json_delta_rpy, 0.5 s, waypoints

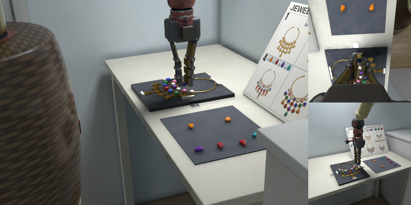R 596 271 852, 0 0 -100, -99 16 0, 14. Camera 57 -674 1246, 39 83 -39, 89 -44 -6

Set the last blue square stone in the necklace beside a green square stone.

{"arm": {"position": {"x": 1.3, "y": 0.9, "z": -27.3}, "grip": 0.00}}
